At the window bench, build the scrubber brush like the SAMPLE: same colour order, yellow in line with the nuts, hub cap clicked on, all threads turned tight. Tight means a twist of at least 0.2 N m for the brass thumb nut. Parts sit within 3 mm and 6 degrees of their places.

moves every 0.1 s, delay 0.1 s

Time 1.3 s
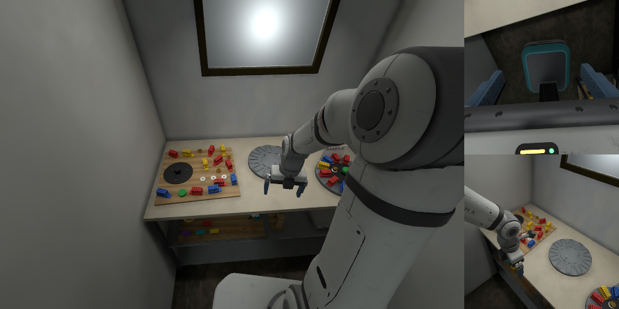C543 R547643351500600500600500491110e543520285

hold
B501500504
B503500515
B506500532
R499500500 B509500550
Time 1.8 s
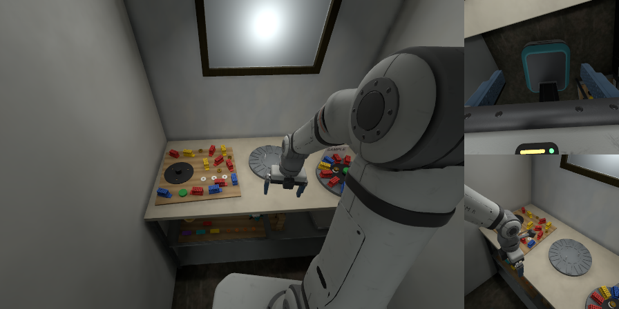C543 R547643351500600500600500491110e543520284

B512501568
R499500501 B514502582
R499500501 B515502593
R499500500 B516503599
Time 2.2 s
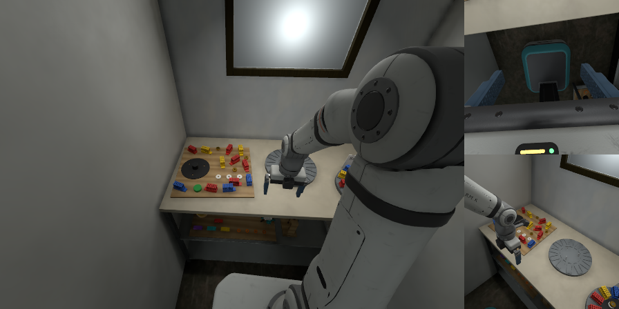C543 R547643351500600500600500491110e543520284

B516505602
B516506596
B513506589
B512508574
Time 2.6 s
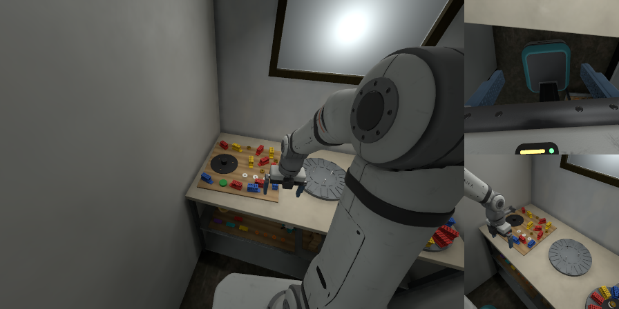C543 R547643351500600500600500491110e544520284

B509510554
B505511536
R501500500 B502511517
B505512501
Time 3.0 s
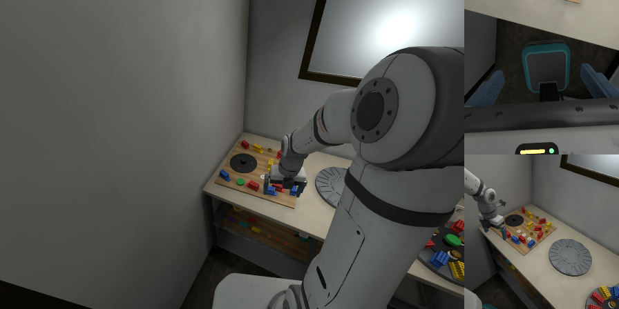C543 R547643351500600500600500491110e543520284

R501500500 B514512485
B525511462
R502501502 B534509437
B541508414
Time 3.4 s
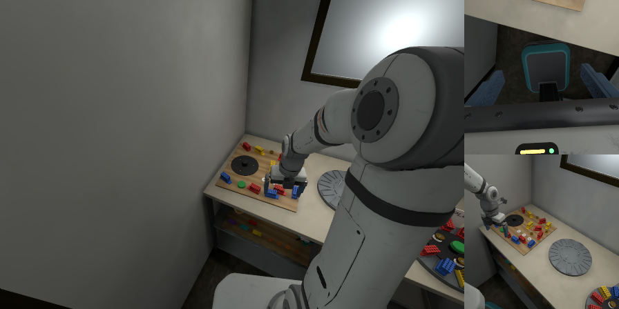C543 R547643351500600500600500491110e542520283

R501500500 B545505399
R501500500 B547503390
B544502389
R500500500500501500500 B538501396
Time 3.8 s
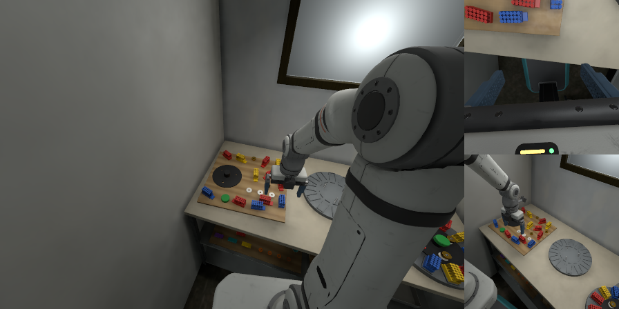C543 R547643351500600500600500491110e542520282

B530499413
R500500499500500500500 B520497439
B509495463
hold
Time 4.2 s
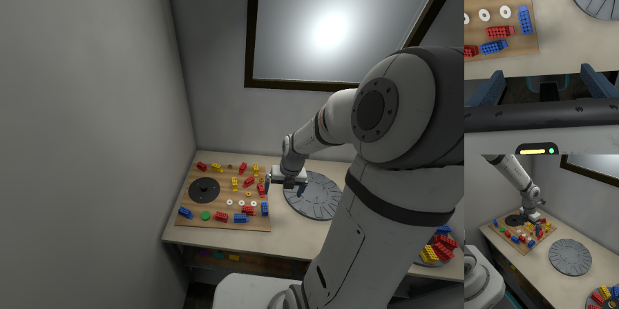C543 R547644351500600500600500490110e542520284

R499499498
R499499500
R499500501500499500500
hold
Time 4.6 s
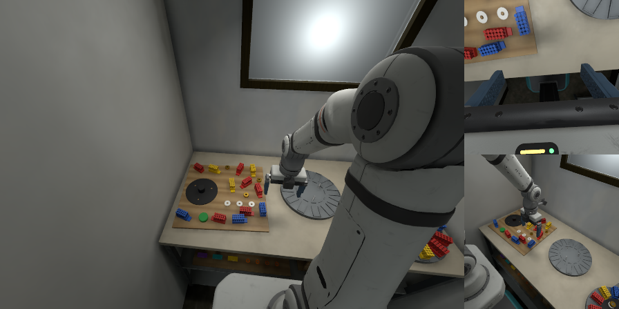C543 R547643351500600500600500490110e543520284

hold
hold
hold
hold
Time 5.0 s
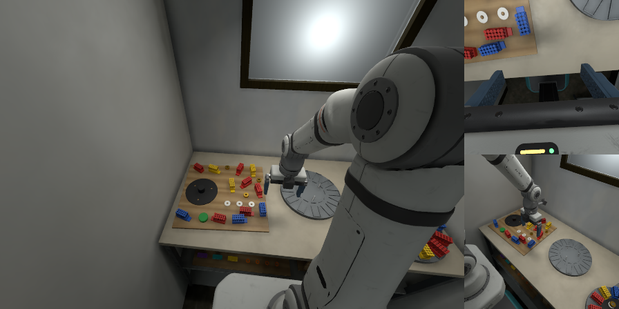C543 R547643351500600500600500491110e543520285

R500500501 B500500500
R498500508500499500500
R495500518500497500460
R491503530500495500460
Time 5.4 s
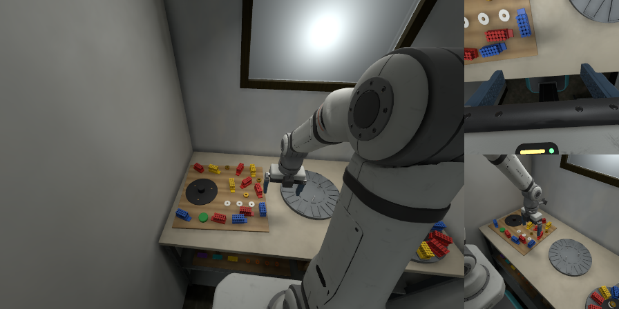C543 R547643354500600500600500492110e543520286

R488507540500493500460
R486514548500490500460
R485522552500488500460
R485531550500488500460
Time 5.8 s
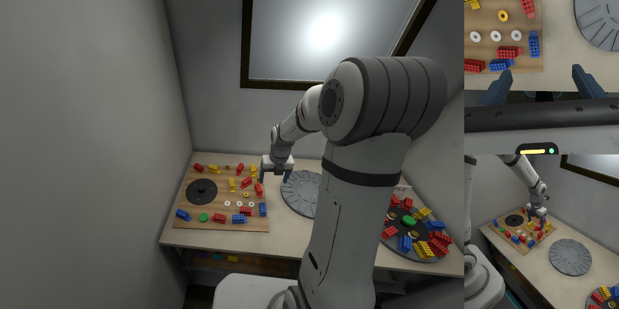C543 R541647371500600500600500504082e541525300

R487539546501490500460
R489546538501492500500
R492550530501494500500
R495549520
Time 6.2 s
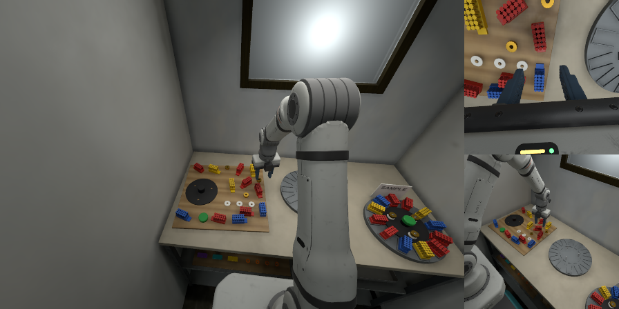C543 R536665389501600499598500518046e539539322

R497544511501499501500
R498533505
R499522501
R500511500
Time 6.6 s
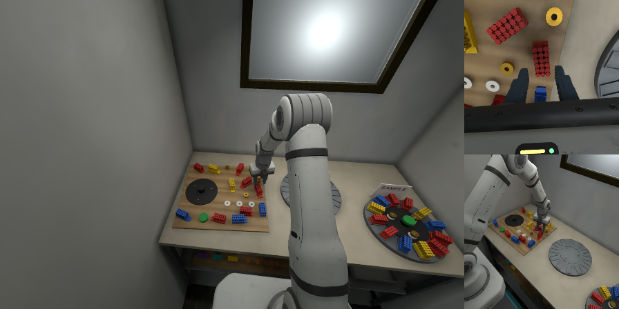C543 R535682394500600500598500520037e537551334

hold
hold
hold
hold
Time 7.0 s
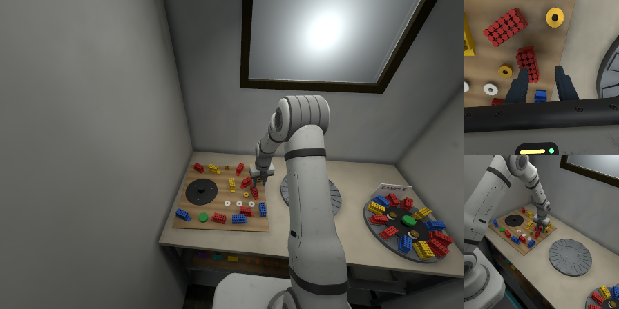C543 R535684394500600500598500520037e537553336

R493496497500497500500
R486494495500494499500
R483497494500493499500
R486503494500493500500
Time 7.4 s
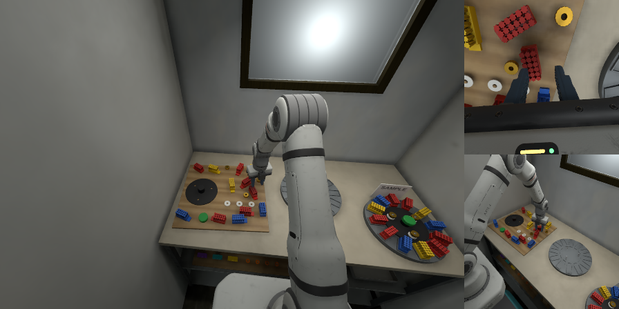C543 R531682393501600500597499526037e536551335

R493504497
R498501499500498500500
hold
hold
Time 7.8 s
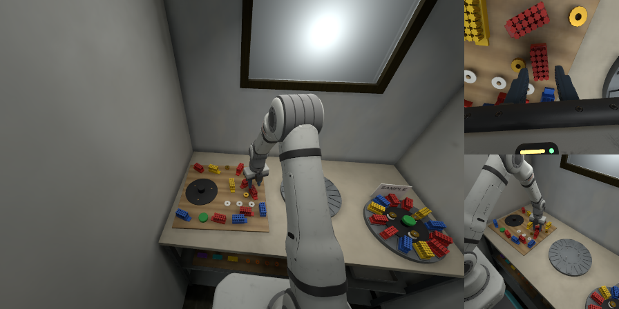C543 R528683392500600500595499531037e533551334

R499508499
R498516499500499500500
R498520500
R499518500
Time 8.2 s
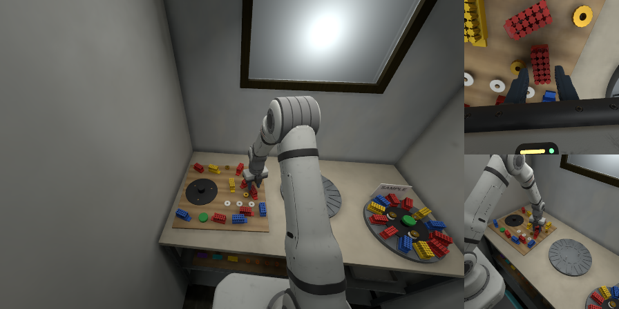C543 R528688392501600500595499532037e533553336

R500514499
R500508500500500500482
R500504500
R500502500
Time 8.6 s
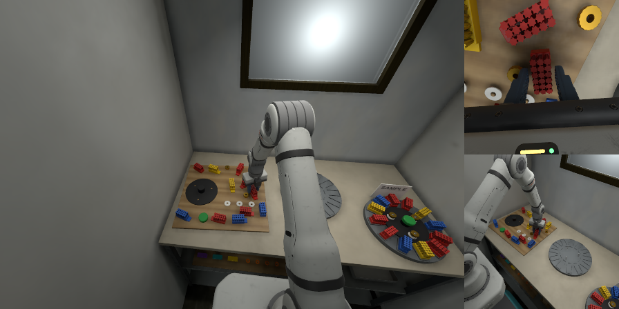C543 R527693392501600500595499532035e532557339

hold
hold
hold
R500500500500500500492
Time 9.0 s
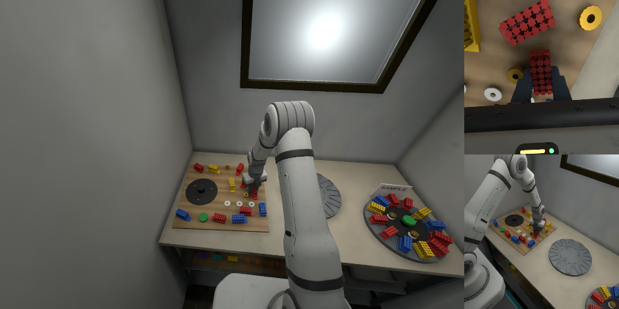C543 R527693392500600500595500532025e532558339

hold
hold
R500491500
R500482500
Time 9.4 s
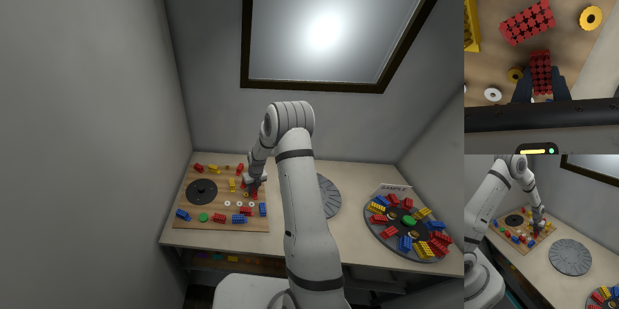C543 R527693391500600500595500532025e532558339

R501473499
R503470500500499501500
R514471501499493501500
R527475502498486501500
